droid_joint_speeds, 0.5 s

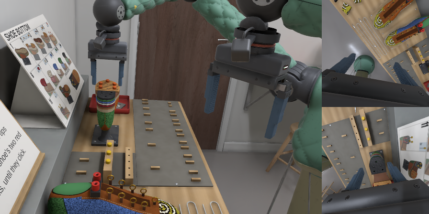R joints -15 125 11 99 -57 78 -35, 683 -596 229, 0 0 -100, 75 -66 0, 68. L joints 115 14 -91 82 -67 98 -110, 769 -116 318, 0 0 -100, 0 -100 0, 110. Torso joints 530. Camera 1215 81 524, -70 -59 -40, -67 73 10

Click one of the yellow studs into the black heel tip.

[-0.30, 0.13, 0.13, 0.05, 0.03, -0.24, 0.15, 0.77, 0.00, -0.01, 0.00, 0.00, 0.00, 0.00, 0.00, 0.00, 0.000]
